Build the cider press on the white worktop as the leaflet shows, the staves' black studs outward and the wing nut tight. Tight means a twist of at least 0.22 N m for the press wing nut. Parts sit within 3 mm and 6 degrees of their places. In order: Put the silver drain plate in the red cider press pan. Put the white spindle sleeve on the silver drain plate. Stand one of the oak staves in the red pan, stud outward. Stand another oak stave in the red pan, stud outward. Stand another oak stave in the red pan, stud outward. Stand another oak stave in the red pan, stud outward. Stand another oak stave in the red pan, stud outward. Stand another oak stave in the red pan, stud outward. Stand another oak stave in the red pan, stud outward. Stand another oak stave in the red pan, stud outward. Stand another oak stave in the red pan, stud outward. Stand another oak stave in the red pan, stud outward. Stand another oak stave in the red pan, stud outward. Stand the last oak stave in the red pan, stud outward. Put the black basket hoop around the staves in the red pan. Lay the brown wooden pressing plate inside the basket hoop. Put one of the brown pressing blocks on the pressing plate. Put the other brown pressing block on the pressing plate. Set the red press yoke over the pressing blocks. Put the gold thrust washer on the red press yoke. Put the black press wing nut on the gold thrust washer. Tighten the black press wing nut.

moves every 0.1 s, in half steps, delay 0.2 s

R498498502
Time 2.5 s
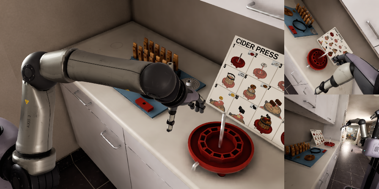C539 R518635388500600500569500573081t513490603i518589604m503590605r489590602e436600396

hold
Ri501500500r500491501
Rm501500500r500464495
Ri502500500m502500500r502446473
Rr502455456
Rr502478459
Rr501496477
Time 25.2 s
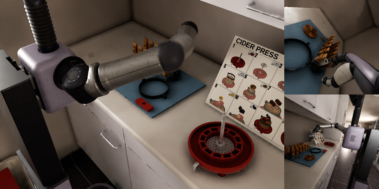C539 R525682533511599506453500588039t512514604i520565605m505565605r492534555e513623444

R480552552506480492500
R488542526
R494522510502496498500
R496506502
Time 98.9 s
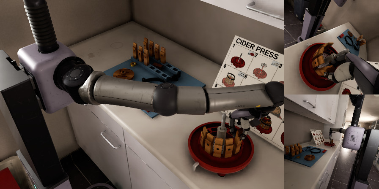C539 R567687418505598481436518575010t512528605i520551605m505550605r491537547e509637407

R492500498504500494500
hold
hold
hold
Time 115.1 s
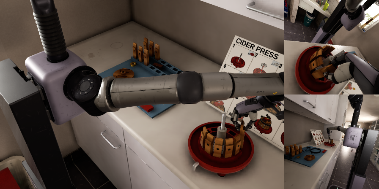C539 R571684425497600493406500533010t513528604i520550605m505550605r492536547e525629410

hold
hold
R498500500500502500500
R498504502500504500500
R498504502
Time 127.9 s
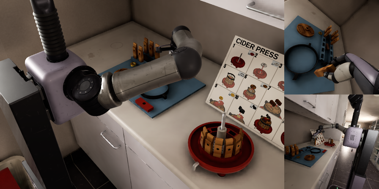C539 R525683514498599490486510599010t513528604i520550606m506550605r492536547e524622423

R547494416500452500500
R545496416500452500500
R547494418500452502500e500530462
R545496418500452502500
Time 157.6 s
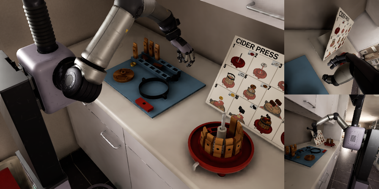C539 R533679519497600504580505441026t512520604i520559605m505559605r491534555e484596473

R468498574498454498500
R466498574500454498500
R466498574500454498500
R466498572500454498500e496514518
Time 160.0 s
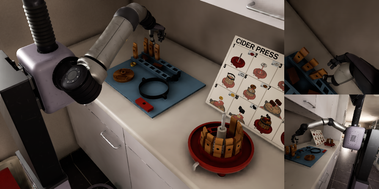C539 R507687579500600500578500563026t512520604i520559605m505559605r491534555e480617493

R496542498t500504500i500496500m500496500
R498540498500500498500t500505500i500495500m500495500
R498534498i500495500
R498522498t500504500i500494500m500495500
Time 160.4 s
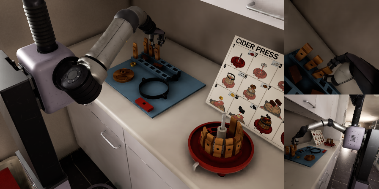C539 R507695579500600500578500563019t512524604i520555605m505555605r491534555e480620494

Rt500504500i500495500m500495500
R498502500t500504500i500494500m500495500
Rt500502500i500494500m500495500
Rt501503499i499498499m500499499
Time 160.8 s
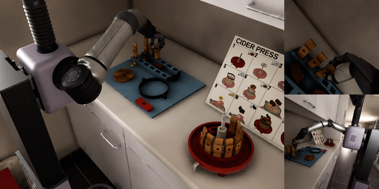C539 R507697578500600500578500563012t512526605i520550606m505551605r491534555e479622495

Rt501508497i499497498m500498498r500500499
Rt502513496i499496498m500497498r500500497
Ri499495498
Rt501511497m499495498
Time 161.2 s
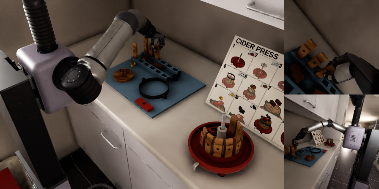C539 R507697578500600500578500563010t513528604i520550605m506550605r491534553e479622495

R498494498r500500498
R498476498i499494498r500500498
R500456496500502500500m500495498r500500498
R506446482500510500500r500501498e506464482
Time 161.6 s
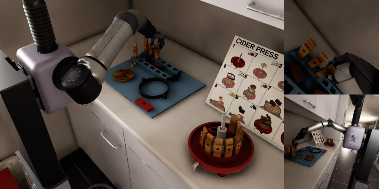C539 R507696578500600500578500563010t512528604i520550605m505550605r491534551e479621495

R512448462500522500500e506452474
R522458440502532500500r500501498
R526466426502540500500
R531476418502546500500
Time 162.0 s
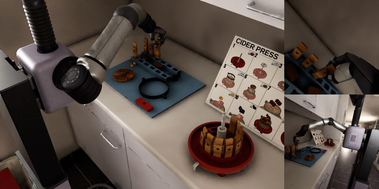C539 R509688573500600501584499554010t512528604i520550605m505550605r491535549e480613491

R531482416500548500500r500501499
R533488414500548500500
R533492414500546500500e500466472
R533494414500546500500e502470472
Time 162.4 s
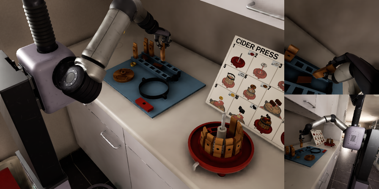C539 R515684559501600502596499528010t512528604i520550605m505550605r491535548e479604486

R531494416500546500500e504474474
R531494416502546500500e502476476
R531494416502548500500e502478476
R531496416502548500500e504482476
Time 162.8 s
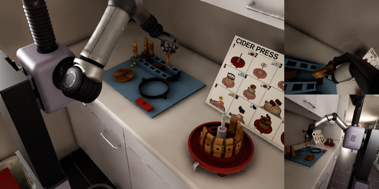C539 R521684544501600503600499500010t512528604i520550605m505550605r491536548e479599481

R531494416500548500500
R531494418500546498500
R531494416500546498500
R531494416500546498500
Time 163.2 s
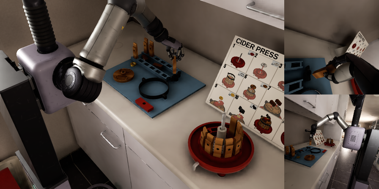C539 R527683529502600503596499471010t512528604i520550605m505550605r491536548e480595476

R531494416500546500500e514490474
R531496418500546500500e518494474
R533496418500546498500e518494474
R533494416500548498500e516496476
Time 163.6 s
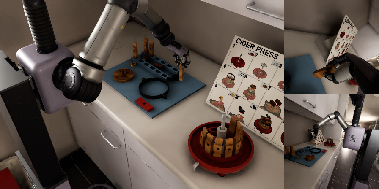C539 R532682514503600503584499446010t512528604i520550605m505550605r491536548e482593472

R531494418500548498500e516496476
R529494416500548498500e518498474
R531496418500546498500
R531496416500546498500
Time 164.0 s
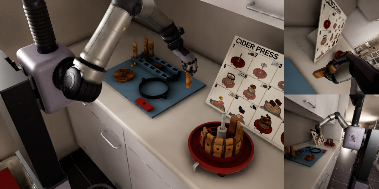C539 R539682499505600503564498424010t512528604i520550605m505550605r491536548e485592468

R531494418500546498500
R531494418500546498500
R531494418500546498500e526508470
R531494418498546498500e528510470
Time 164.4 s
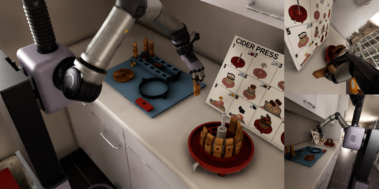C539 R544681484507600501540498408010t512528604i520550605m505550605r491536548e488593463

R531496418498546498500
R531496418498548498500
R531494418500548498500
R531492418500546498500
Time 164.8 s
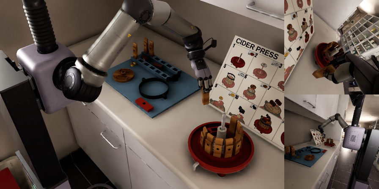C539 R550681470508600499513498401010t512528604i520550605m505550605r491536548e493594458

R531494418498546498500e530520466
R531496418498546498500
R529496420498544498500
R524498430498540498500
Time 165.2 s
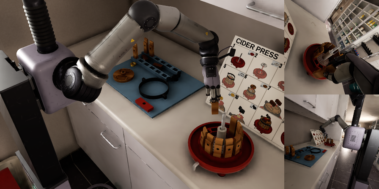C539 R556680455508600496484497401010t512528604i520550605m505550605r491536548e498598452

R518502444498532498500
R512518466498520500500
R504532484500510500500
R500528496
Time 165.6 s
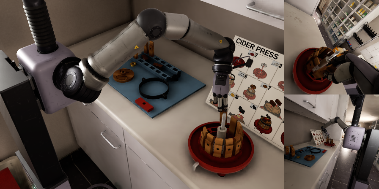C539 R560681444507600494464497407010t512528604i520550605m505550605r491536548e502602449

R498514500
hold
hold
hold
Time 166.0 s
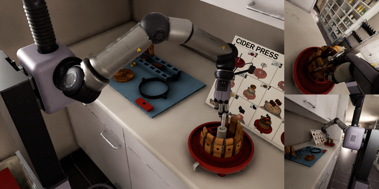C539 R561685443507600494462497408010t512528604i520550605m505550605r491536548e504604449

R498500500502500498500
R498502500504502498500
R496502500504502498500
R496502502
R496504502
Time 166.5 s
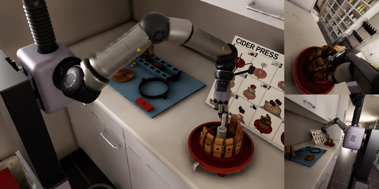C539 R561685443508600495461499408010t512528604i520550605m505550605r491536548e504604449

R496504502
hold
R494502500
hold
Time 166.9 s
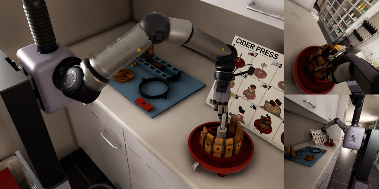C539 R561686443508600496461499408010t512528604i520550605m505550605r491536548e504604449

R494502500
R502502500502500506500
R506504498504500512500
R508504498
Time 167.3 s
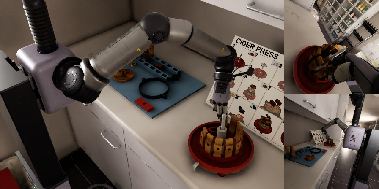C539 R560687443507600496461499408010t512528604i520550605m505550605r491536548e504605449

R504502498504500506500
hold
hold
hold
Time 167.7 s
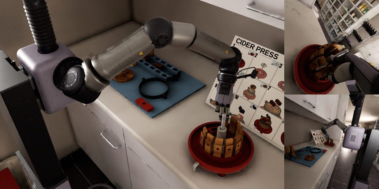C539 R561688443502600498461499408010t512528604i520550605m505550605r491536548e506607448

R500506500500500502500
R502514498502500504500e512518492
R500520498
R498522498t501508498i499495499m500496499
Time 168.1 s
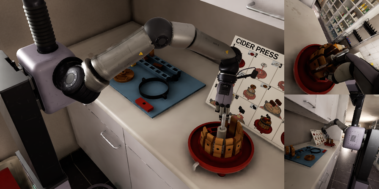C539 R562689443501600499461499408010t512528604i520550605m505550605r491536548e506608448

R498516500500500500500t500503499i500498499m500499499
R498508502t500499500i500501500m500501500
R498502502t500498500i500502500m500502500
Rt500497500i500504500m500503500
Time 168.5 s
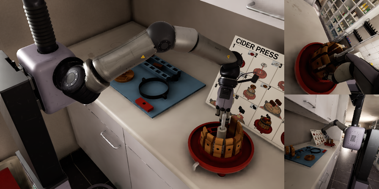C539 R562692443500600499461499408012t512527604i521550605m506551605r491536548e508611447

Rt500496500i500505500m500504500
Rt500495500i500507500m500506500r500499503
Rr500499504
Rr500499505
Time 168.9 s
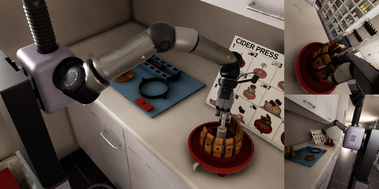C539 R562692443500600499461499408020t512523604i521555605m506555605r491535548e508611447

Rr500499505
R498480500
R496458502i499500500
R492440512500494500500r500500501
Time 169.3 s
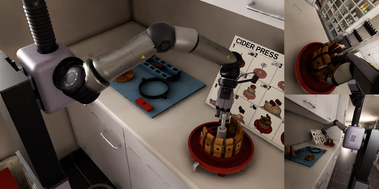C539 R562692443500600499461499408025t512521604i521559606m506558605r491534554e507610447

R486434526498488500500
R478446546498476500500e472460512
R470462564498466500500e470460520
R464478578498458500500e468464528
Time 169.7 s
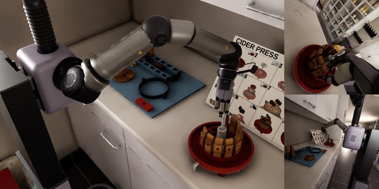C539 R560681447500600499468499405026t512520604i520559605m506558605r491534555e503604448

R461488586498456500500e468470536
R459494590498454500500e468476538
R459496590498454502500
R459498588498454502500
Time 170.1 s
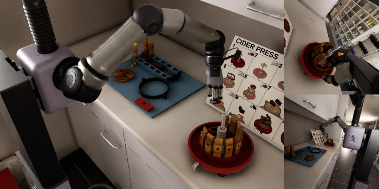C539 R554679461501600498493498400026t512520604i520559605m506558605r491534555e498598454

R459498588498454500500
R459498588500454500500
R459498588500454500500e472488532
R459498588500454500500e474492530
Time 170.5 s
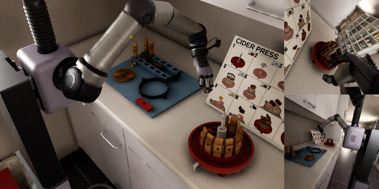C539 R547679479501600496525496403026t512520604i520559605m506558605r491534555e492595461

R459500588498454500500e474494532
R459500588498454498500e472496534
R459500590498454500500
R459498590500454498500
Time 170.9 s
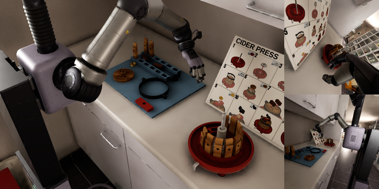C539 R541679492502600496549495413026t512520604i520559605m506558605r491534555e487594467

R459498588500454500500
R459498588500454498500
R459498588500454500500e478504528
R459498588500454498500e480506526
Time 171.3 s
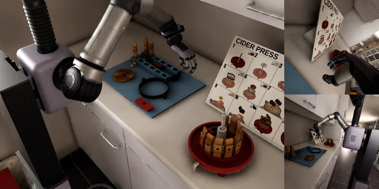C539 R534679508504600496571494430026t512520604i520559605m506558605r491534555e481594473

R459500588500454498500e482508524
R459500586500454498500e480508526
R459500588498454498500e482510526
R459498588500454498500
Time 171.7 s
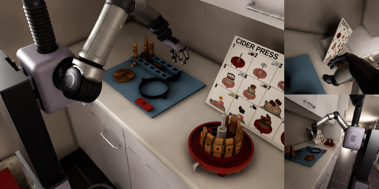C539 R527679524506600497588493453026t512520604i520559605m506558605r491534555e478595478

R461500586500454498500
R461500586500452500500
R461500586500452500500
R459498588500454498500e502522518
